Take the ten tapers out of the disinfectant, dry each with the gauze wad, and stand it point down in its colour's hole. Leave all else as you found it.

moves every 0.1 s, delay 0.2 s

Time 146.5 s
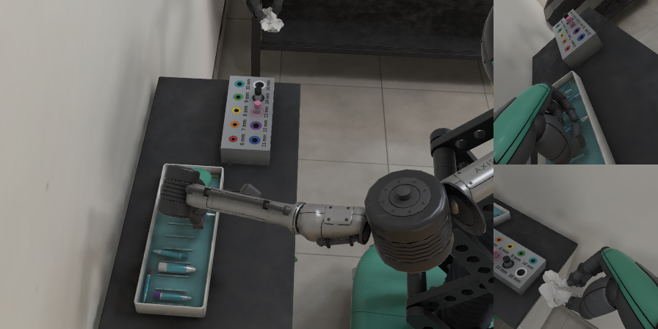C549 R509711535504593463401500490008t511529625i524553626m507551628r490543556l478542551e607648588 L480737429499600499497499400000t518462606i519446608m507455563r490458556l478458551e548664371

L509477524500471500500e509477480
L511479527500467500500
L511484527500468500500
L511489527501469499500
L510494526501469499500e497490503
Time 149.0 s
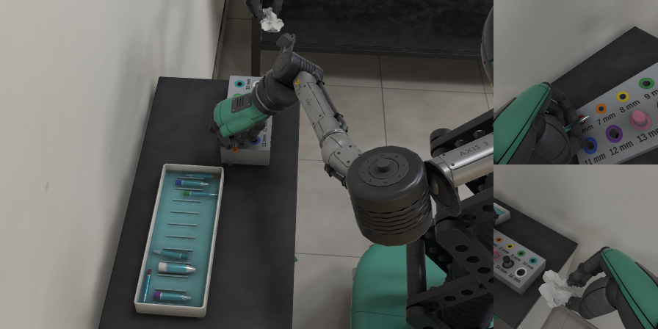C549 R509711535504593463401500490008t511529625i524553626m507551628r490543556l478542551e608648588 L495730467500600506600500494000t518462606i519446608m507455563r490458556l478458551e543664381

L500501500
hold
hold
L500500500t500498499i501503499
Lt500499500i500501500
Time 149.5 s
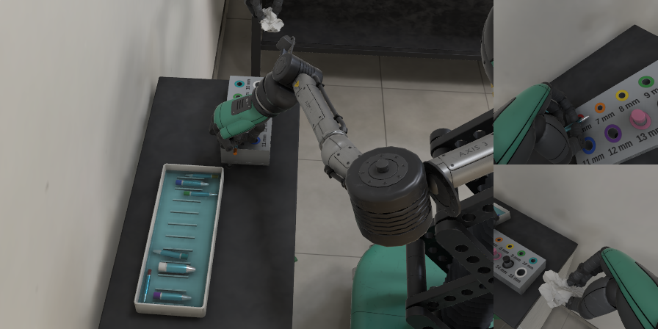C549 R509711535504593463401500490008t511529625i524553626m507551628r490543556l478542551e608648588 L495731467500600506600500495000t518462606i519446608m507455563r490458556l478458551e543664381

Lt500501500i500499500
Lt500502500i499498500
Lt500503500i500497500
Lt500505500i499494500m500501502r500501502l500501501
Lt500507500i499492499m500501506r500500504l500501504
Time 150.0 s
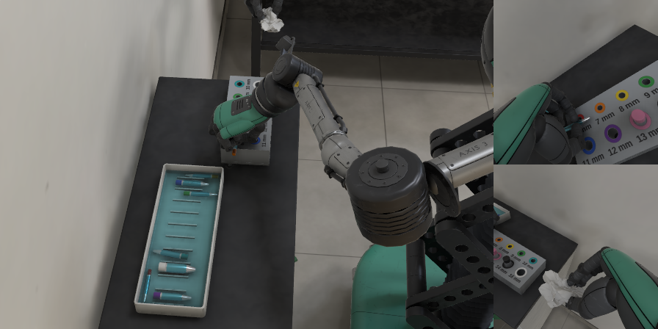C549 R509711535504593463401500490008t511529625i524553626m507551628r490543556l478542551e608648588 L495731467500600506600500495000t518464606i519445609m507455563r490458556l478458551e543664381

Lt500504500m500502507r500501503l500501503
Lm500501507r500501506l501501505
Lm500500506
R499500496 Lr500501504l500500503
R498500489501500500500 L501498500r500500502l500500502
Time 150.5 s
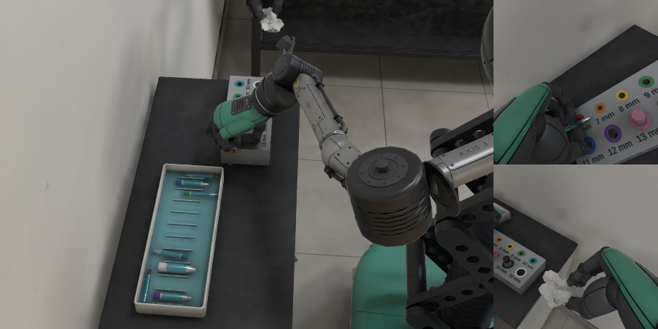C549 R509711535504593463401500490008t511529625i524553626m507551628r490543556l478542551e608648588 L495731467500600506600500495008t518470606i518436608m507457571r490459562l478460556e543664381

R496500476504501500500 L500496500r500500502
R493500464507501501500 L500492499
R490500454508501501500t505521494i498491496m498488494 L500488499l501500501
R489500448509501501500t505520494m498489494 L500482499
R489500446509502501500i498492497e455495478 L500478494504500499500e503489488
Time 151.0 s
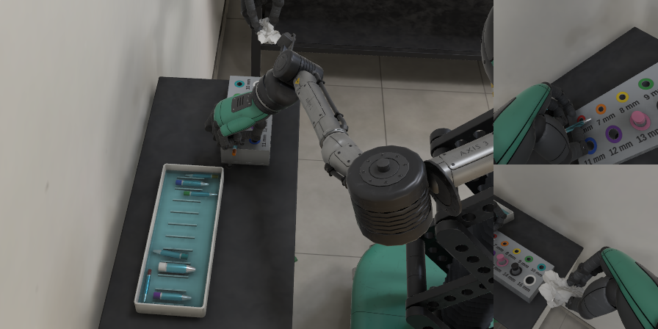C549 R507712524503595470400500491008t511529625i524553626m507551628r490543556l478542551e602648586 L495729467500600506600500495009t518470606i518436608m507457574r490460566l478460558e543664381

R489501446509502501500e453494473 L501478484510498499500l500501501e511490471
R489501446510502501500 L502482469519496500500e525496452
R490503445510502501500t505519495 L504487456527494500500e542501436
R490503446509502501500 L504492448532493500500e555501433
R491506450509502500500 L505499446533493501500e561500441
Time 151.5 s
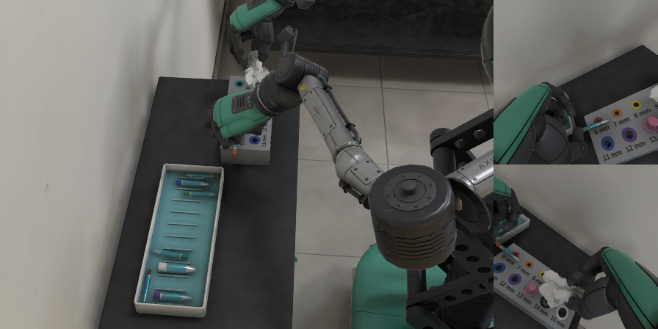C549 R501713498501599486400500494008t511529625i524553626m507551628r490543556l478542551e579646574 L496720459500597525600500498009t518470606i518436608m507457574r490460566l478461560e548660370

R492506459508501500500 L505504453530494502500e554498457
R494505471505501501500 L505506464524495502500
R497503485 L503505478515497501500
R499501495501500500500 L502503491
hold
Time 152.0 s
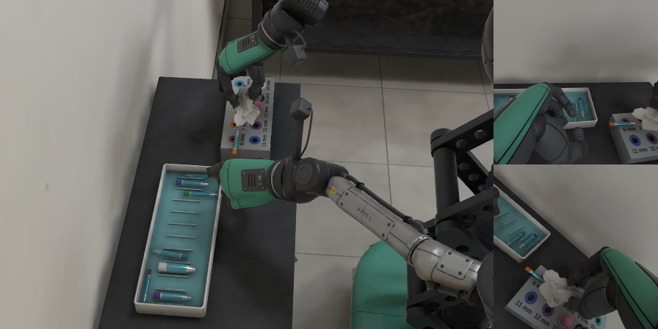C549 R497716477500600499400500496008t512529625i524553626m507551628r490543556l478542551e561646554 L498719438494573568600500509009t518470606i518436608m507457574r490460566l478461560e574660344

hold
hold
Lt500501501i500499502
Lt500507509i498491511
Lt501520517i497475517
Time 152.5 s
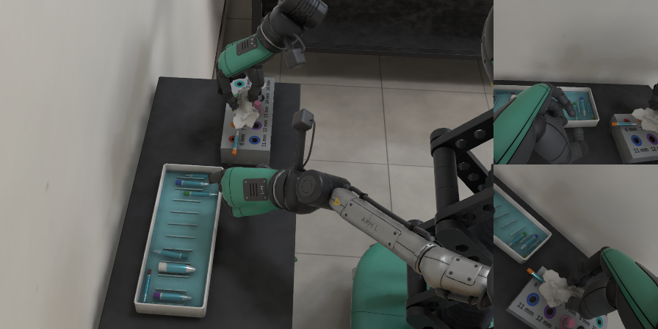C549 R497716476500600500400500496008t512529625i524553626m507551627r490543556l478542551e560646552 L498719437493571570600500510009t518470606i518436608m507457574r490460566l478461560e577660342

Lt501533516i498467513
Lt500532508i500473505
Lt497522500i501486499
Li501494498
Lt497504499
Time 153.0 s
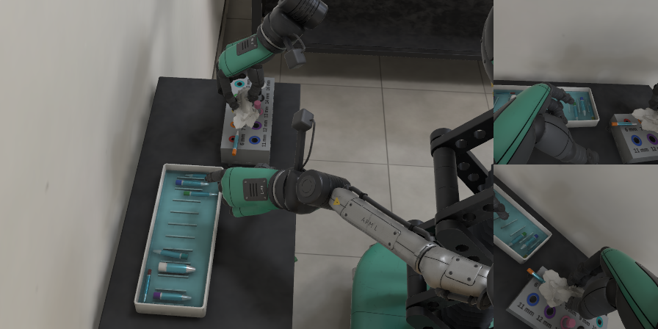C549 R497716476500600500400500496008t512529625i524553626m507551627r490543556l478542551e560646552 L498719437493571570600500510063t518506625i515398625m507456574r490460566l478461560e577660342

hold
hold
R496503486
R493506473
R494511470t505521494m498488494 L500500499501500500500
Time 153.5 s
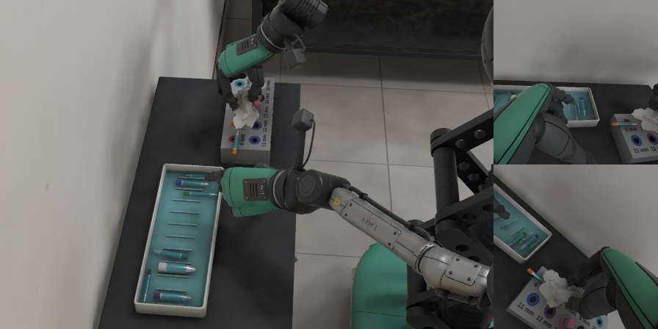C549 R497716476500600500400500496008t512529625i524553626m507551627r490543556l478542551e560646552 L498719437493571570600500510069t515512623i516399625m507456574r490460566l478461560e577660342

R496514478500501501500t504520494m498489494
R498514487
R500512493 L500499501
R500510498t505519495
R500509501
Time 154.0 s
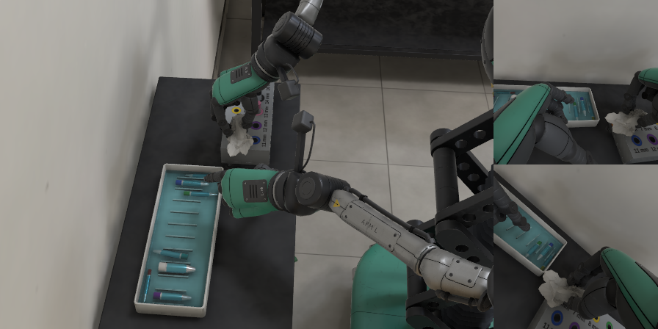C549 R494722465500600500400500497008t511529625i524553626m507551628r490543556l478542551e555650541 L498719437494570571600500510069t515512623i516399625m507456574r490460566l478461560e577660342

R501507502
R502506503
R505504502t504521494m498488494
R507502501t505524493i498490496m498487494
R509501501t505527491i497488495m498486492
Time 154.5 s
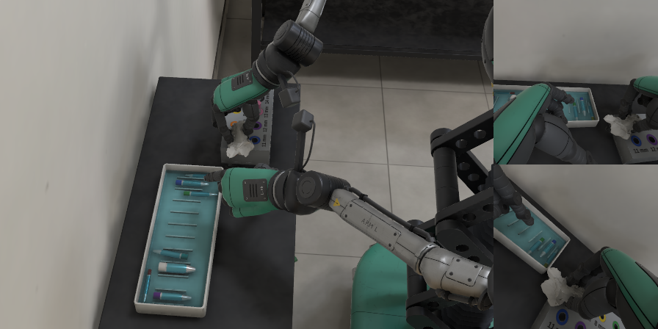C549 R495725465500600499400500497008t512529625i524553626m507551627r490543556l478542551e555652541 L498719437493570571600500510069t515512623i516399625m507456574r490460566l478461560e577660342

R509501501t505530489i497487494m499485491
R508501501t505527491i497489495m499486492
R508500500t505521494i498493497m497489494r500500501l500499501
R506498500t505520495m497490495r500499502l501499502
R503495500t505522494m499489494r500499503
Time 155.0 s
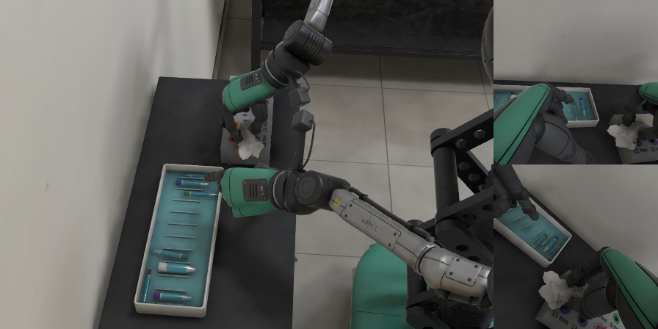C549 R499725465499600499400499497006t511529625i524551625m508550627r490543556l478542551e556652542 L498719437493570571600500510069t515512623i516399625m507456574r490460566l478461560e577660342

R500492500t504517496i498494498m501491496
R500491501t505519495i498493498m499490495
R501490502t505520494i498492497r499500499l500500499
R501489505r499501498
R500486512m499489494l500501498
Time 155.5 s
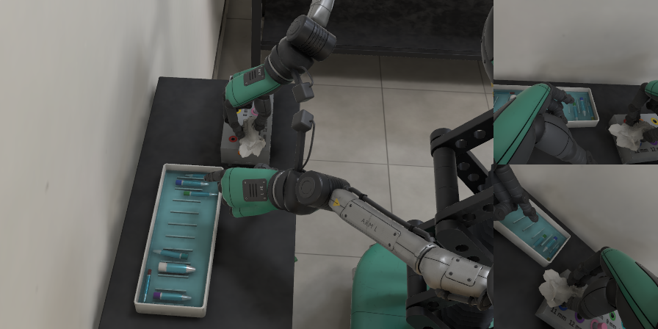C549 R500723466500600500400500497009t512529626i524554626m507551628r490542559l479541553e556651543 L498719437494570571600500510069t515512623i516399625m507456574r490460566l478461560e577660342

R500485520r500501498
R500488525
R500492525
R500496516
R500499506
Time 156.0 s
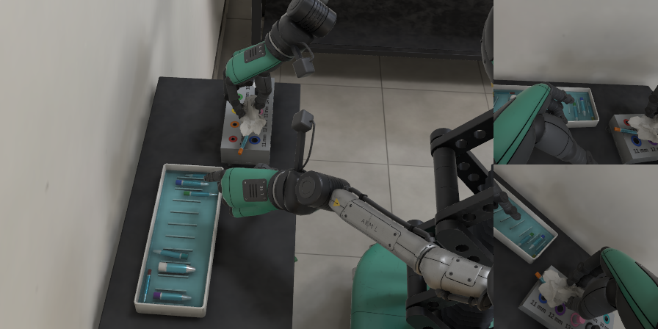C549 R500716474499600500400499497008t512529625i525553626m506551628r490543556l478542551e559647550 L498719437493570571600500510069t515512623i516399625m507456574r490460566l478461560e577660342

hold
hold
hold
R502499512498499500500 L500500510500504500500t500496501i499501500
R504498526496499500500 L499501521500509500500t500490501i499507500
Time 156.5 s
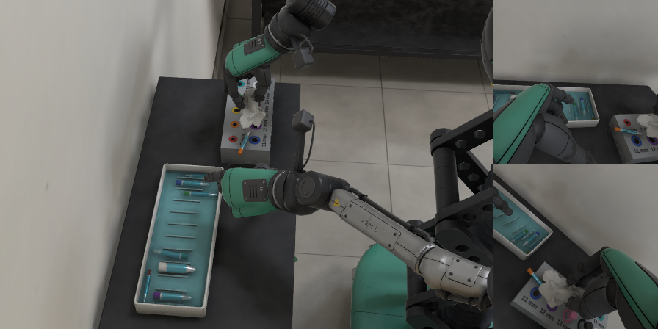C549 R500716477500600500400500497008t512529625i525553626m506551628r490543556l478542551e561646553 L498719437493570571600500510069t515512623i516399625m507456574r490460566l478461560e577660342

R506497542493499500500t504521494m500488493 L498504534500513500500t500486501i499510500
R508496552491498499500t504519495m500489494 L497506541500516500500t500488501
R509495558489498499500t504521494i497491497m498488494 L497507539499516501500i500508499
R509495558489498499500 L497507532499513501500t500495499i500510500
R509496557490498499500 L499507522500509500500t500492499i500511500e478493518
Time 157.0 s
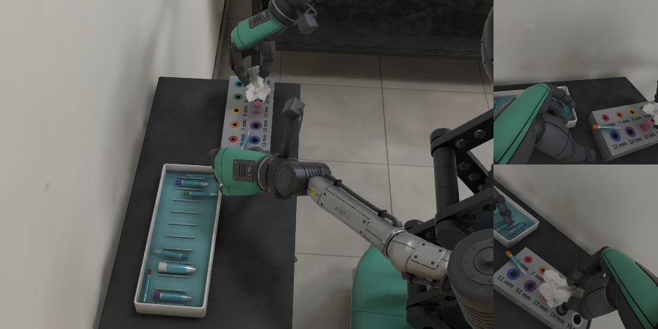C549 R502715494500599489400500495008t512529625i524553626m509551627r490543556l478542551e572646568 L497721451508571570599499489048t515497625i515410626m507456574r490460566l478461560e568661348

R509496557490498499500 L499505514500506500500t500491500i500512500e485492512
R509496557490498499500 Lt500490500i500512500e492496507
R509496556490498499500t505519495i498492497m499489494 L500500502t500490500i500512500
R507496547492498499500t505521494i498491496m499488493 Lt500491500i500506500
R505497534494499499500t504520495m499489494 Lt500490500i500504500
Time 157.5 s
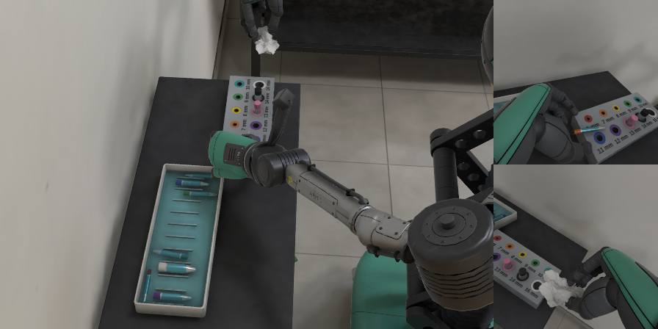C549 R507712523503595470400500491008t512529625i524553626m506551628r490543556l478542551e597647585 L497724459516571568597500477028t515485625i515428626m507456574r490460566l478461560e558658356

R503499517497499500500 Lt500500499i500504499
R501500505499499500500i498492497 Lt500496499i501508498m500500499r500500498l501499498
Lt500496500i500501500m500500501r501500500l501500500
Lt500497500i500501500m499500500r501500500
Lt501494499i501504499m500500498r500500499l500500499
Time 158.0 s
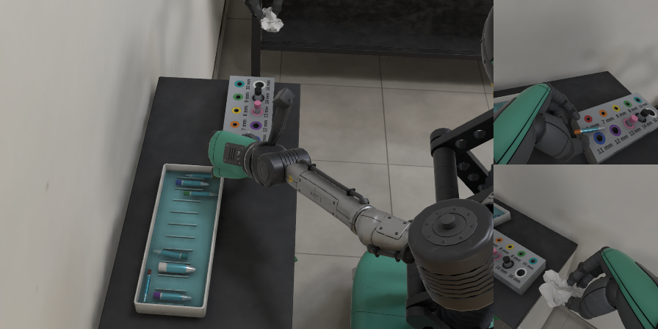C549 R508711535504593463401500489008t512529626i524553626m505551627r490543556l478542551e607648588 L497724459516571568597500477015t515477624i515438624m507456573r490460565l479461559e558659356

Lt499500500i500498500m500500501r499500501l499500500
L501501500t500499501m500500501l500500501
L500504499501500500500t500500501r500500501l500500501
L500507498t500499500
L500509498
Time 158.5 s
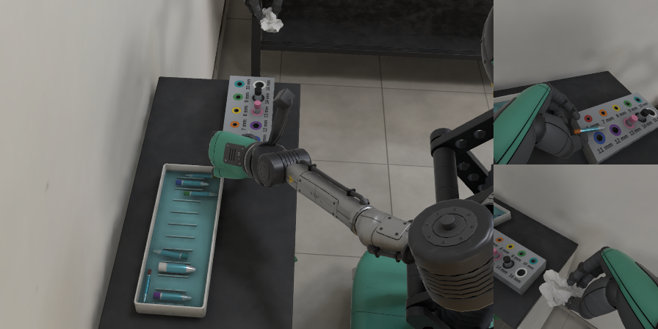C549 R508711535504593463401500489008t512529626i524554626m505551627r490543556l478542551e607648588 L497724460516571568597500477012t515473625i515436625m506456574r490460566l479461560e558659356

L500508499500501500500
L500506500
L500505500
L500504500
L500502500
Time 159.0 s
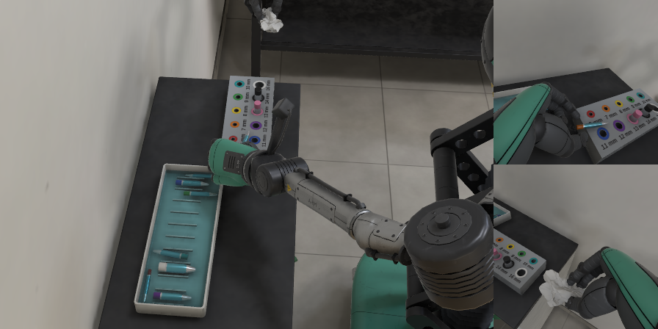C549 R508711535504593463401500489008t512529626i524554626m505551627r490543556l478542551e607648588 L497728459517571569597500476011t515472624i515435625m506456574r490460566l478461560e558659357

hold
hold
Lt500497500i500501500
Lt500495500i500503500
hold
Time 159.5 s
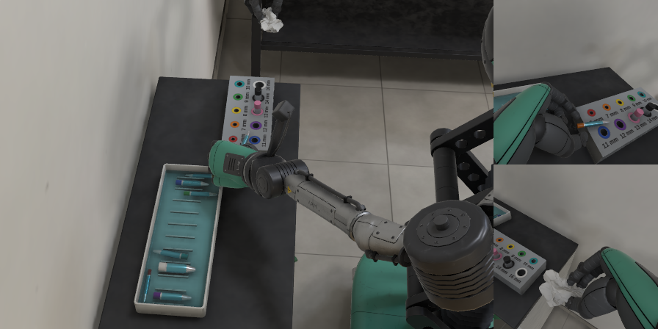C549 R508711535504593463401500489008t512529626i524554626m505551627r490543556l478542551e607648588 L497729459517571569597500476011t515472624i515435625m506456574r490460566l478461560e558660357

Lt500496500i500503500
Lt500496500i500503500
Lt500496500i500503500
Lt500496500i500504500
Lt500496500
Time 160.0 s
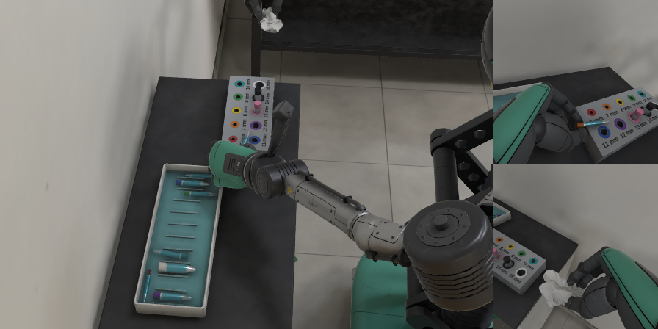C549 R508711535504593463401500489008t512529626i524554626m505551627r490543556l478542551e607648588 L497729459517571569597500476002t515465624i516439625m506456574r490460566l478461560e558660357

Lt500496500i501504500
Lt500496500i501504500
Lt500497499i500503499
Lt500492497i501508497m500500498r500500498l501500498
Lt501488495i502511495m500500497r500500497
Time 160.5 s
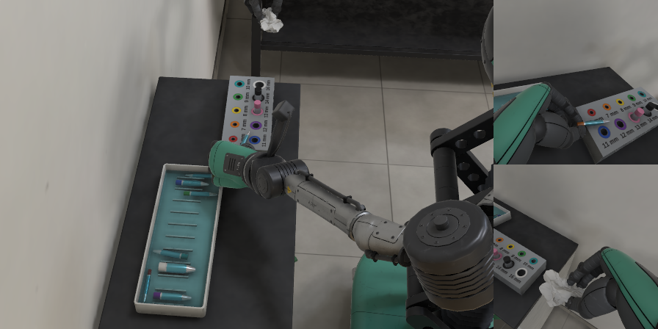C549 R508711535504593463401500489008t512529626i524554626m505551627r490543556l478542551e607648588 L497729459517571569597500476000t515462625i516443626m506456574r490460566l478461560e558660357

Lt501493497i501506498m500500497r500500497l501500497
Lt501495498i501504499m500500497r500500497
Lm500500497r500500497l500500497
Lm500500497r500500497
Lm500500497l500499498
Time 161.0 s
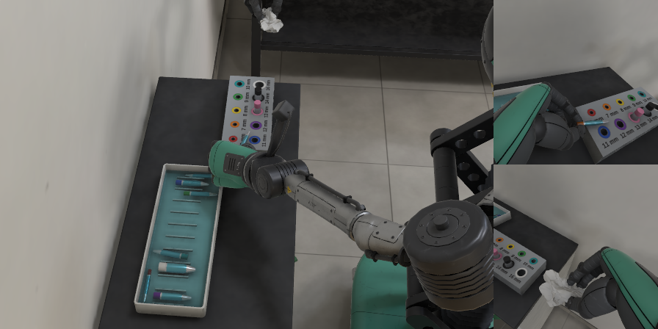C549 R508711535504593463401500489008t512529626i524554626m505551627r490543556l478542551e607648588 L497729459517571569597500476000t515461624i516443625m506456570r490460562l479461556e558660357

hold
Li500505498m500500497r500499499l500499499
hold
hold
L500498500r499499499l500499499
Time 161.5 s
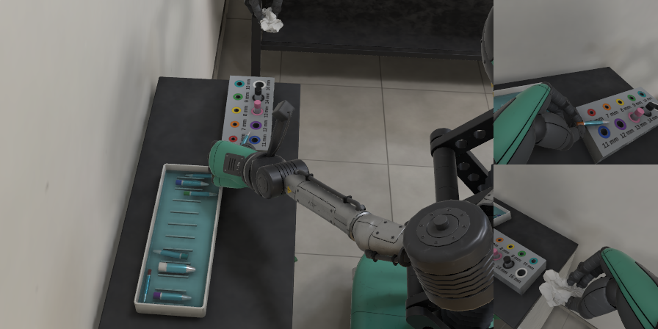C549 R508711535504593463401500489008t512529626i524554626m505551627r490543556l478542551e607648588 L497729459517571569597500476000t515461624i516443625m506456566r490460559l479460554e558660357

L500497500
L500496500500499500500
L501497500500497500500
L501499499500490499500
L500501499499483498500
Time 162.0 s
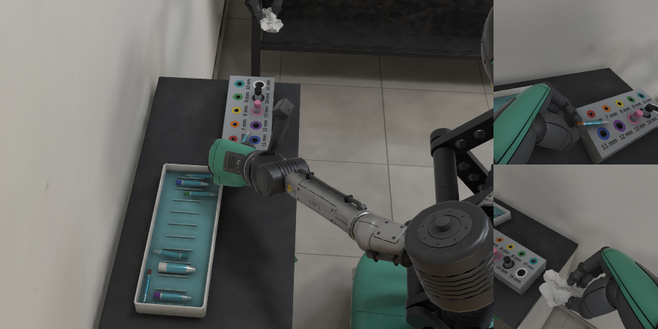C549 R508711535504593463401500489008t512529626i524554626m505551627r490543556l478542551e607648588 L497728459516571569597500477000t515461624i516443625m506456565r490458558l478459553e558660357

L498502497499480498500i501506498r500499499
L498501498500485499500t501493498i501507498m500499499l500500499
L499502499500491500500t501494498i501506498
L500502500t501495499i501505499
L500502500l501500500
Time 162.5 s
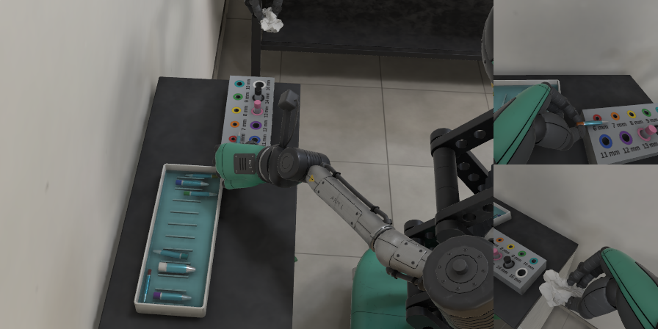C549 R509711535504593463401500489008t512529626i524554626m505551627r490543556l478542551e607648588 L496729459500571571600497503000t515461624i516443625m506455565r490458558l478459552e565674355

L500501500m500501501
hold
hold
R500500499
R498500493501500500500 Lt500498499i500502499
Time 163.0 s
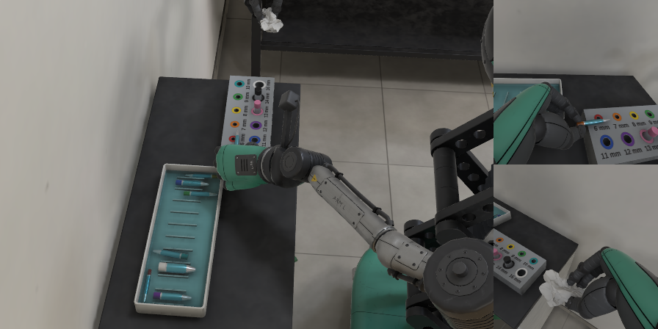C549 R508711535504593463401500489008t512529626i524554626m505551627r490543556l478542551e607648588 L496729459499571571600498504000t516461624i516443625m507456565r490458558l479459552e566675355

R497500484503501500500 Lt500501500i500499500
R494500470505501500500 L500499500
R492500459507501501500e471494491 L500497500t500502500i500498500e498495499
R490500451509502501500 L500493500t500502500i500498500
R489500448509502501500 L500489500t500503500i499497500
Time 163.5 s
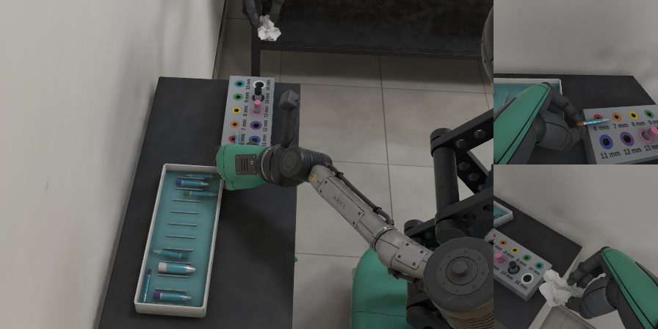C549 R507712527503595468400500490008t512529626i524554626m505551627r490543556l478542551e603648587 L496729459499571571600498504000t516462624i516442626m507456565r490458558l479459552e566675355

R489500446509502501500 L500484499t500506500i499495500m500500502r500500502l500501502
R489501447510502501500 L500478497t500506500i499496500r500500504l501503503
R489502447510502501500e452496464 L502477487500499500500m500502504r500502506l500502505
R490504447509502500500e454496459 L504480476500498501500m500502504
R491505450509502500500e459498457 L505489463500498501500m500502504r500502503l500500503
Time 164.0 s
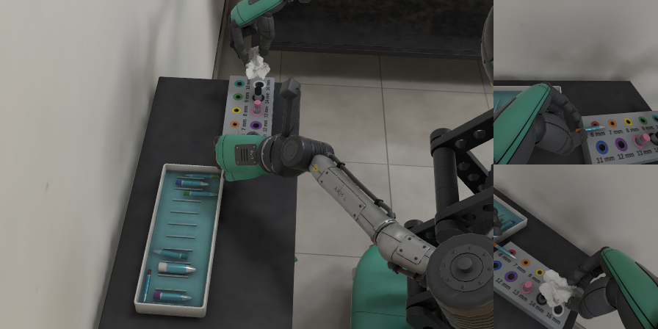C549 R501712501501599485400500494008t512529626i524554626m505551627r490543556l478542551e581646576 L496721458498571571600498504008t515469624i515437625m507456567r490458561l479461555e565671354

R492506454508502501500e465500457 L505496457501498501500m500500502r500500502
R493506465506501501500 L505503461501498501500m500500502r500500502l501500502
R495504477504501500500 L504506472500498501500m500499502
R498502490 L502505486
hold
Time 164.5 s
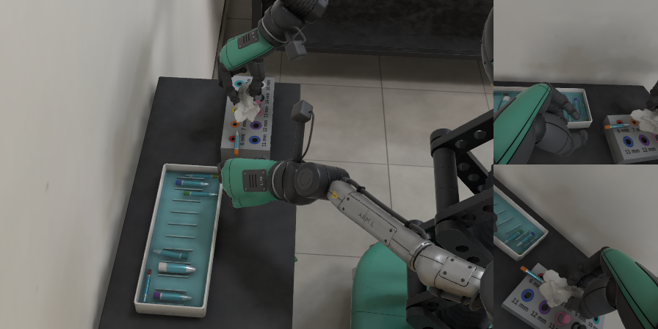C549 R497715479500600499400500496008t512529626i524554626m505551627r490543556l478542551e562645555 L498718439494570571600499509008t515470624i515436625m507458572r490460565l479461559e576663344

Lm499499501
hold
R500500497 Lt500502500i500498500m500499501
R497502485501499501500
R495505473
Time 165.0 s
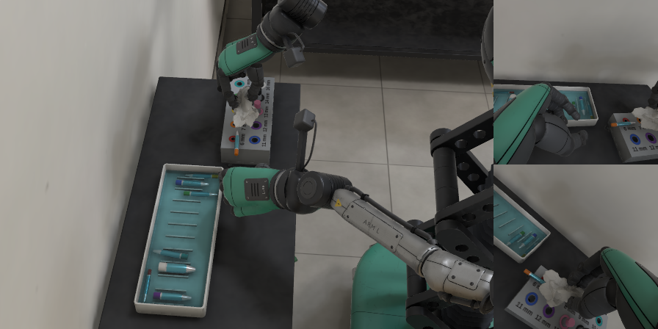C549 R497716477501600499400501497008t512529626i524554626m505551627r490543556l478542551e560645552 L498719437494571571600500509009t515470624i515436626m506457574r490460566l479461559e578662342

R495510471
R497513477
R499514486
R500512493
R500510498
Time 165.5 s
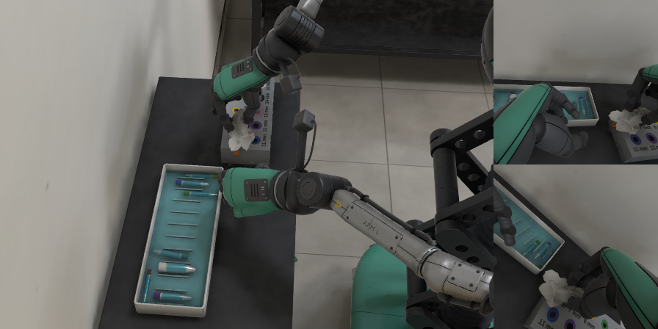C549 R495720466500600500400500496008t512529626i524554626m505551627r490543556l478542551e556648543 L498720437494571571600500509012t515472624i515434626m507456574r490460566l479461559e578662342

R500509500
R501507502
R502506503
R505504502t505523493i498490496m500488493
R507502501t505526492i498489496m500487493
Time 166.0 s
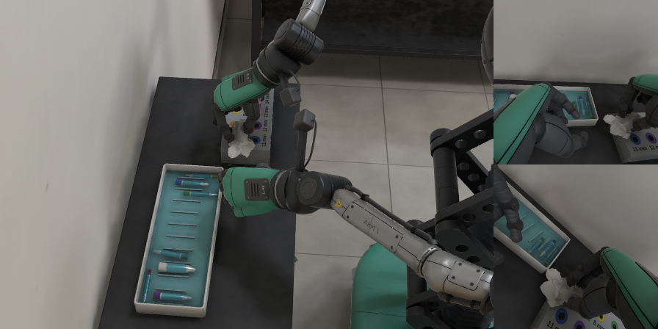C549 R495725465500600500400500496008t512529626i524553626m505551627r490543556l478542551e555651540 L498719437494571571600500509012t515472624i515434626m507456574r490460566l479461559e578662342

R509501501t505528490i497488495m501486492
R508501501t505531488i496487494m501485491
R508501500t505529490i496488495m499486492
R508500500l500500501
R506497500t506529490m498486492r500500501
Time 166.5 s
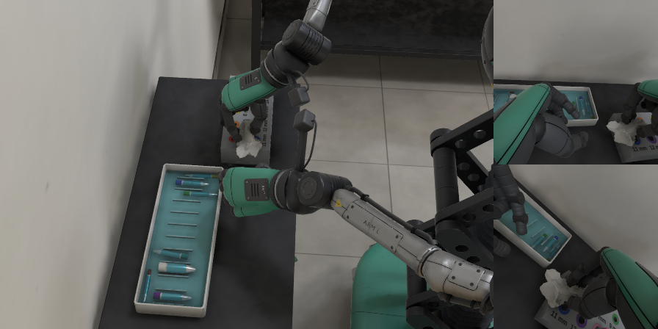C549 R498725466499600500400499496006t512530625i524552625m506550627r490543556l478542551e556651542 L498719437494571571600500509012t515472624i515434626m507456574r490460566l479461559e578662342

R502494501t506530489i497487495m497485492
R500492501t506523493i498491497m497488494r500500499
R501492500t505519495i499493497m499490495r500500499l500500499
R501492501
R501491503m501489494 L500500502
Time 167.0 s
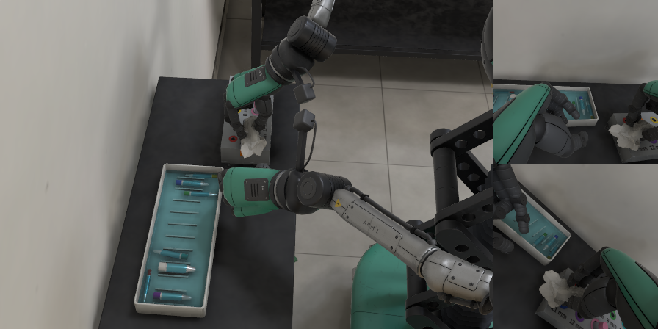C549 R500723466500600500400500496007t511530625i523553626m504551628r490543556l478542552e556650543 L498719437494571571600500509012t515472624i515434626m507456574r490460566l479461559e578662342

R501487510499500500500 L501500509500502500500
R502484519498500500500 L501502519500504500500
R503485532496499500500 L501504531500506500500
R505489542494499500500 L501506540500507500500
R506491548492498499500t505521494i498491497 L502507539500507500500e478512519
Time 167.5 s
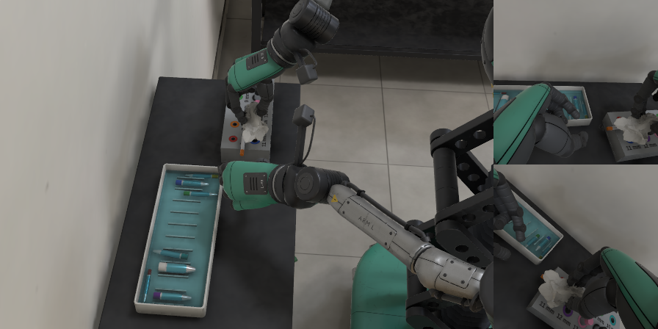C549 R501717471499600498400499496008t512529625i524553626m507551628r490543556l478542551e558647548 L499720442496571571600500506012t515472624i515434626m507456574r490460566l479461559e576664344

R506491550492498499500t505520494i498492497 L501508531500505500500e482509516
R506491551492499499500t505521494i497491497 L501506521500504500500
R507493551492499499500t505520494i497492497 L501505513
R507494551492498499500 L500502506
R507497551492498500500
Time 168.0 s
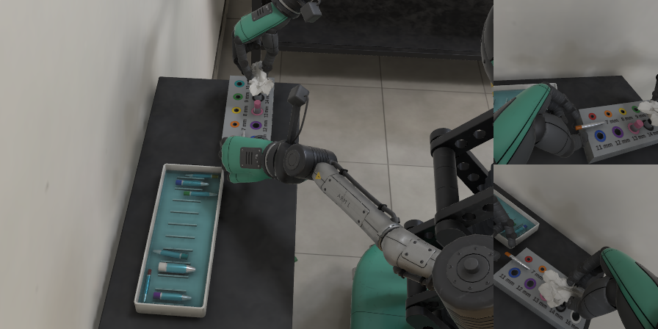C549 R504713496501599485400500494008t512529625i524553626m507551628r490543556l478542551e575645571 L500724458504570571600499495012t515472624i515434626m507456574r490460566l479461559e567669352

R506499551492499500500
R506500551492499499500 L501499500
R506500551492498499500
R506500548493498499500 L500500500
R504500537495499499500
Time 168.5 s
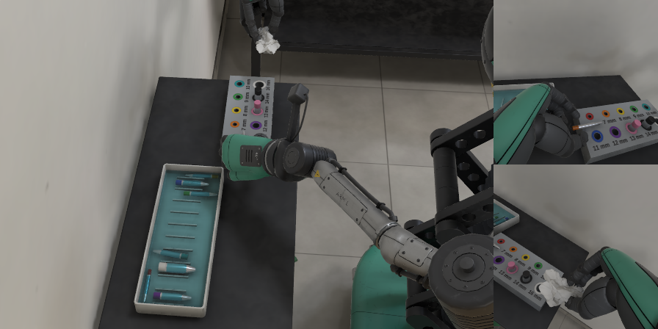C549 R507711521502595470400499491008t512529625i524553626m507551628r490543556l478542551e597647584 L500724459504571571600499495012t515472624i515434626m507456574r490460566l479461559e566670353

R503500525496499499500
R501500512
R501500504
hold
hold
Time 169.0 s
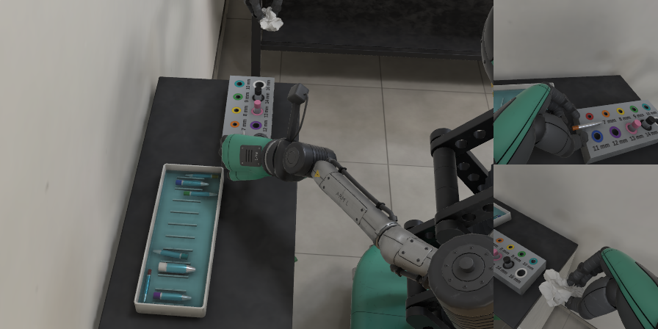C549 R508711535504593463401500489008t512529625i524553626m507551628r490543556l478542551e607648588 L500724459504571571600499496012t515472624i515434626m507456574r490460566l479461559e566670353

R500500500 L499502499500501501500
L497505499
L496507498499502500500
L497507498
L498506499
